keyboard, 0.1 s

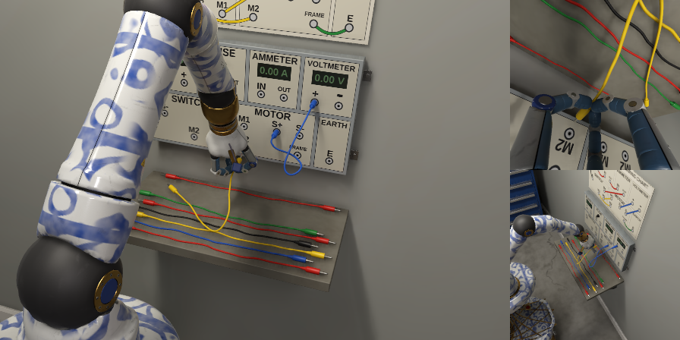R -27 532 991, 12 91 40, -97 2 25, 2, tips 0 -13 133, 1 1 134, -10 6 132. Base. Camera 1456, 2 47 88, 100 -5 0

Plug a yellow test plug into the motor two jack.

> r1 w1 x2
